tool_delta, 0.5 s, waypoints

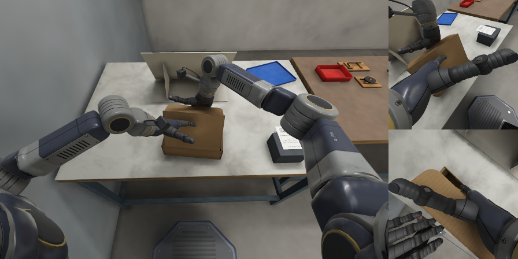R 0 540 395, -16 63 -76, -17 74 65, 96, tips 122 1 31, 27 144 96, 5 151 105, -18 144 99, -40 123 85. L -48 492 269, 29 90 -33, -48 -16 -86, 96, tips 122 -2 32, 27 -143 97, 5 -153 103, -16 -143 99, -40 -124 84. Base. Head 0 55. Camera 1461, 0 82 57, 100 0 0

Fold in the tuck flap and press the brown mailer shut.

R500499511490499499500t500500500i500499501m499502497r500501499l500500500 L489481505500500499499t500502499i500500499m491495492r489497496l500499498 B500500500 E500500
